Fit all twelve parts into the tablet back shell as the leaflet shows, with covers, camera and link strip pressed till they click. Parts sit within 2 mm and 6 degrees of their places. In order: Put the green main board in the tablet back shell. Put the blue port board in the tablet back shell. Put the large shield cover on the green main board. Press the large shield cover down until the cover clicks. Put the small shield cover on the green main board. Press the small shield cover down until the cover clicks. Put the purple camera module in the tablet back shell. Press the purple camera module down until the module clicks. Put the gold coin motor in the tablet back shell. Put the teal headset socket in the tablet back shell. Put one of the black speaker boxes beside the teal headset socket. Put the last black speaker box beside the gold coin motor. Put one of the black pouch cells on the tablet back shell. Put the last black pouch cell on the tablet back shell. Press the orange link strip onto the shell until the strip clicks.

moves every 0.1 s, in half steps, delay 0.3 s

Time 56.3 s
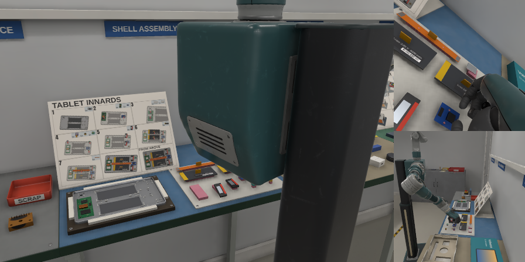C520 R543623487500600501461499592010t517529606i518565608m506543574r490540566l478539560e618523457

R497498499
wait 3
R498504497
R497508495
R497514495500498500500
R497516495
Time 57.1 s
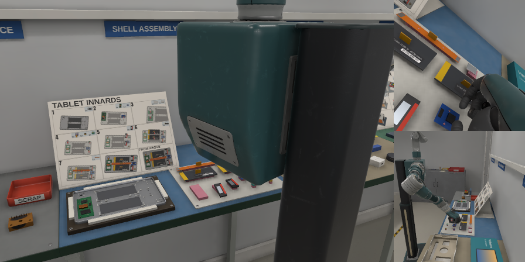C520 R543622487500600501461499592010t517529606i518565608m506543574r490540566l478539560e618523457

R498514497
R501508497
R501504497
hold
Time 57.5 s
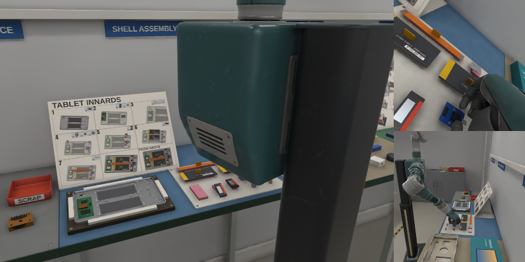C520 R542626486500600501460499592010t517529606i518565608m506543574r490540566l478539560e617525458

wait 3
Rt500505500i500495500
hold
Ri500495500
Ri501495500
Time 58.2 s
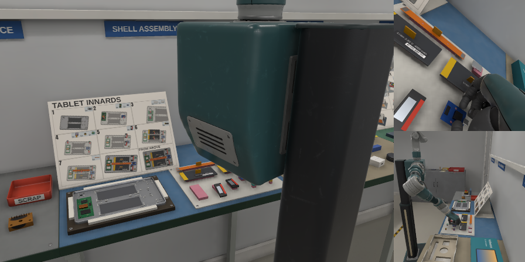C520 R543627486500600501460499592010t517529606i518565608m506543574r490540566l478539560e617526458

Rt500501500i501495500
Rt500502500i500497500
Rt500500499i500499499
Rt501502498i501497498m500500497r500500497l501500497
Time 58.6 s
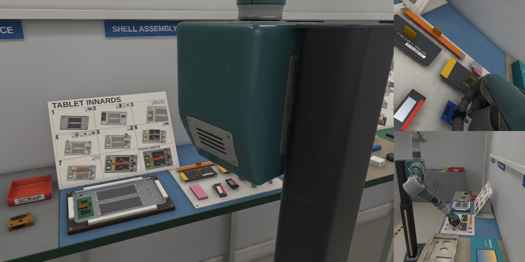C520 R543627486500600501460499592002t517534606i518559608m506543574r490540566l478539560e617526458

Ri501497498
Rt500504498i500496498m500500497r500500497
Ri500496498m500500497r500500497l500500498
Rm500500497l500500498
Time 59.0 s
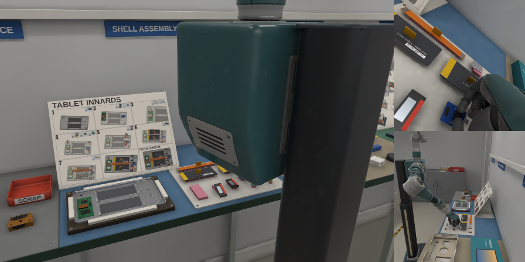C520 R543627486500600501460499592002t517533606i519557608m506543573r490540565l479539559e617526458

Rm500500497r500500497l500500498
R499496498
R498488497m500501498r500501498l500501498
R495476496
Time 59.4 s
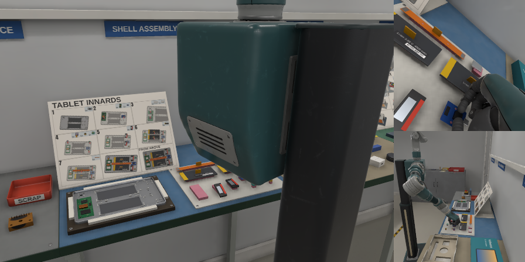C520 R543627486500600501460499592002t517534606i518557608m506543569r490540561l479539556e617526458

R490462494
R468462488500500500500m500500499r499501499l500501499
R441474480
R420488471
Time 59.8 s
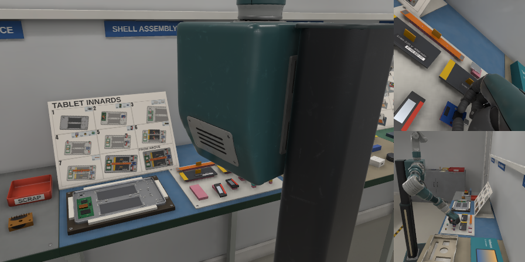C520 R542624486500600501460499592002t517534606i518557608m506544566r491541559l479540553e617524458

R405496466e443558541
R400498464
R398498465
R400500464500502500500
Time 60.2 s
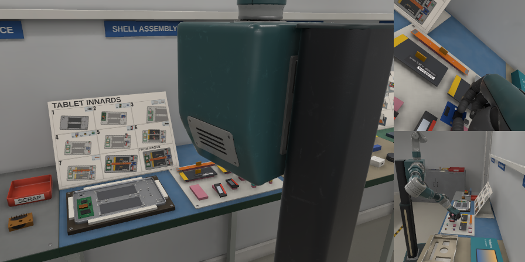C520 R531619482499600501461499592002t517534606i518557608m506544565r490542558l478541553e613529461

R400500464e407560531
R400500464
R400498464502500499500
R402498463
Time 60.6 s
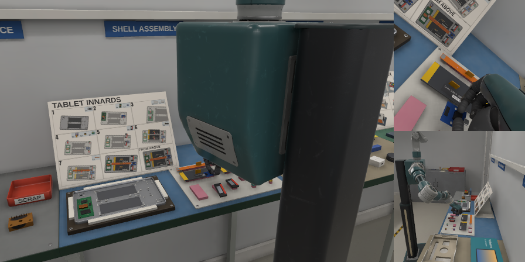C520 R510618475499600500461500592002t517534606i518557608m506544565r490542558l478541552e597543470

R400498464e397542505
R403500465e399534499
R411500467e405528494
R424504471e422524488
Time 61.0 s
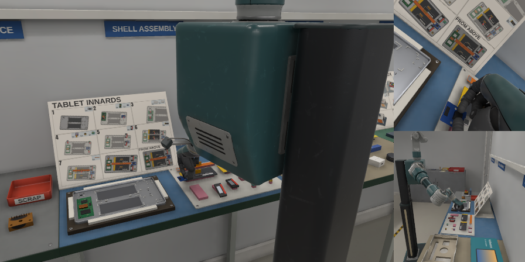C520 R488618468500600501462499592002t517534606i518557608m506544565r490542558l478541552e575556474

R442514478e442520487
R464520486e464516488
R484522493e486510492
R498516497e498504497
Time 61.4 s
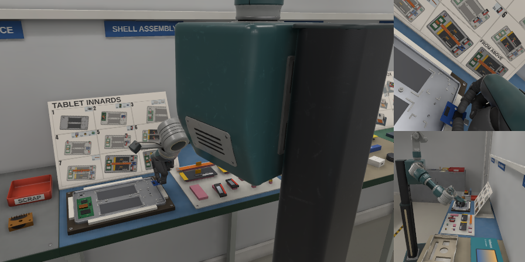C520 R469619461500600501462499592002t517534606i518557608m506544565r490542558l478541552e554562472

hold
hold
hold
hold
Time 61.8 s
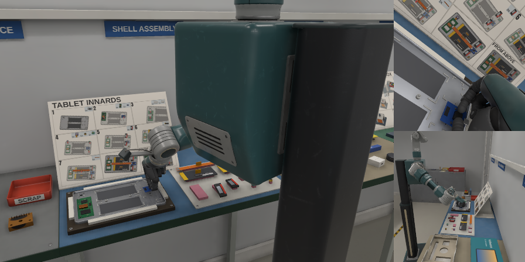C520 R464623460500600501462499592002t517534606i518557608m506544565r490542558l478541552e549565470

R499500498
hold
R501500497500502500500
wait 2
R498498497
hold
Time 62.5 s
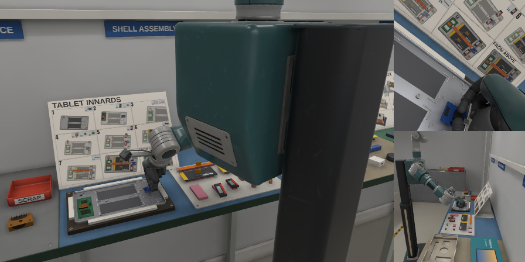C520 R464623460500600501462499593002t517534606i518557608m506544565r490542558l478541552e549565471

hold
R499502498499502503500
R499506498
R499508498499502503500
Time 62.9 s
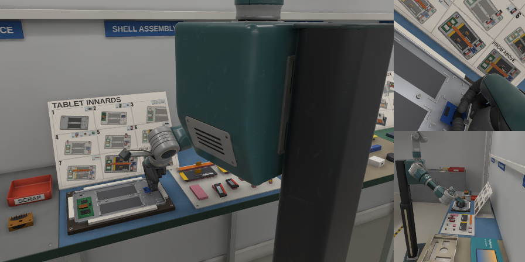C520 R464623460500600501462499593002t517534606i518557608m506544565r490542558l478541552e549565470

R498510497499502503500
R498508497
R499506498
R501504497
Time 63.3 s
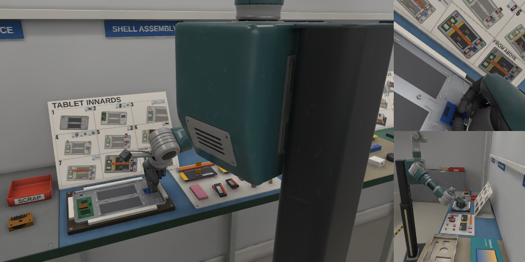C520 R464625460498600500464499593002t517534606i518557608m506544565r490542558l478541552e550565470

hold
hold
hold
hold
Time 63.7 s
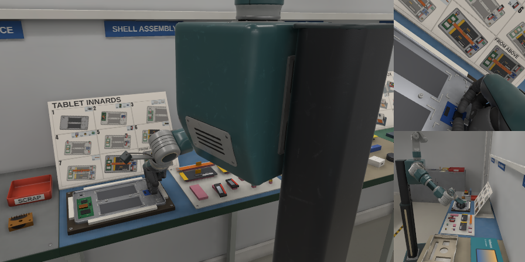C520 R464626460497600500464499593002t517534606i518557608m506544565r490542558l478541552e550566469

R499500498t500502499i500498499
R499502498t500500499i500499500
Rt500499500i500501500
Rt500498500i500502500
Rt500497501i500503500
Rt500496501i499504500
Rt500495501i499504500
Rt500496500
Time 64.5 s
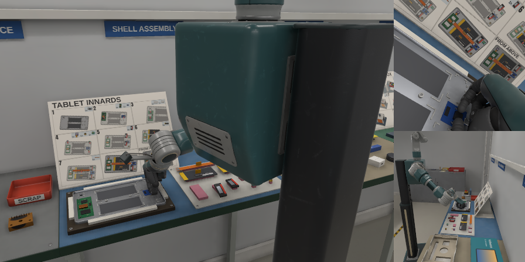C520 R464626460497600500464499593003t517533606i518558608m506544565r490542558l478541552e550566469

R499498498t500495500i500504500m500500501r500500501l500500501
R501488497t499490500i499508499m500499505r500500502l501498503
R502478499t499492500i499509499m500500506
R508468507500494500500t499497500i499506500m500500506r500497504l500500502
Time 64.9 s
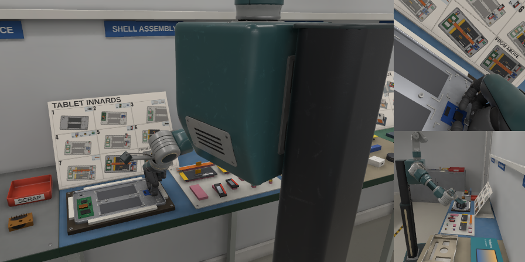C520 R464626460497600499464500593010t517528606i518563608m506544565r490542558l478541552e550566469

R518466515502486499500t500501500m500500504r500498504l500500502
R533476525502476499500
R543490536500470500500r500500502l500500502e574454525
R548498542500466500500m500500501r500500502e583448522
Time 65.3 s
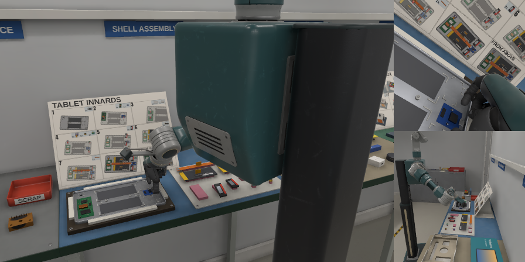C520 R464622460497600499462500593023t516520606i517572607m506544571r490541561l479539555e551565471

R549498543500462500500l500500502e586448514
R551500542500462500500r500501501e585448508
R552498544501462502500r500501501l501500501e580446503
R552498544500462500500
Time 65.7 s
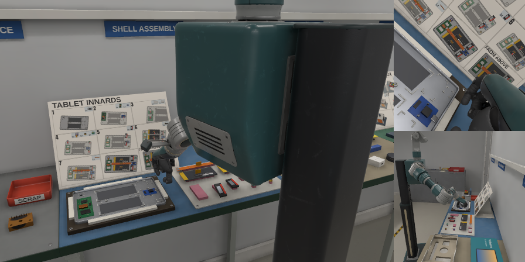C520 R473619468498600500444499583022t516521606i517572608m506544574r490539565l478540558e565556475

R553498546500464500500
R552500544500464500500
R552500544500462500500
R552500544502462499500
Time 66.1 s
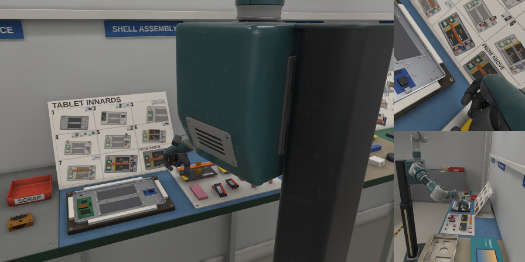C520 R484619478498600500423499563022t516521606i517572608m506544574r490540566l479540559e582545476

R549498543502464499500
R544498537500468500500e515448503
R539498533500472500500e503458505
R536498532502474499500
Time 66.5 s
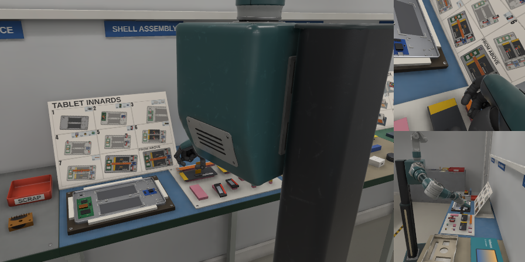C520 R496620488499600500408499539022t516521606i517572608m506544574r490540566l479540559e592534475

R535500531502474499500
R534500529500474500500
R536498528500472500500
R544498533500466500500
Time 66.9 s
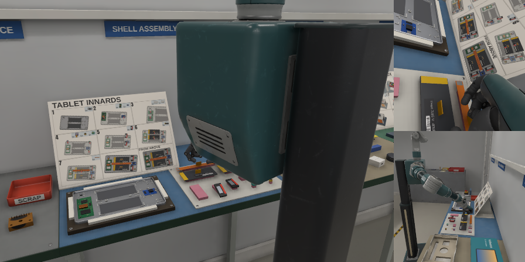C520 R505619497499600500402499518022t516521606i517572608m506544574r490540566l479540559e595526475

R548498540500462500500
R549498543500462500500
R548498542500462500500
R548498540500464500500
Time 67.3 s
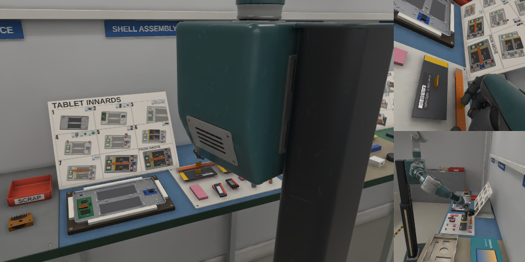C520 R513620504500600500400500497022t516521606i517572608m506544574r490540566l479540559e597527474

R544500537502468499500
R535502531502472499500
R528508521501478497500
R515516510
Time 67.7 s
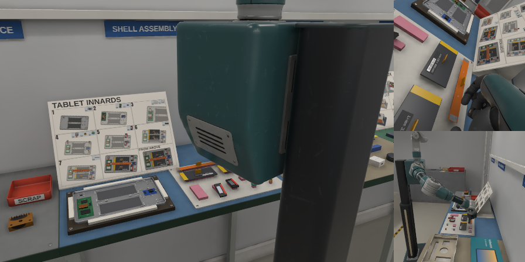C520 R524619514499600500405499470022t516521606i517572608m506544574r490540566l479540559e596531474

R505518502500496500500
hold
hold
R499498498
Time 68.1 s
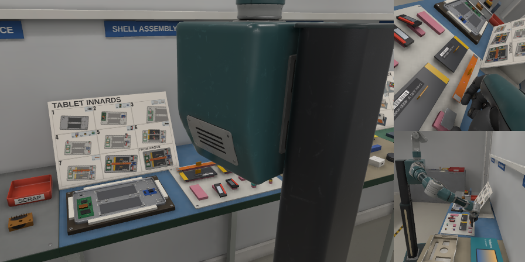C520 R530622519500600500410500456022t516521606i517572608m506544574r490540566l479540559e592534475

hold
hold
R500504496
R501508493501498497500
R501512493
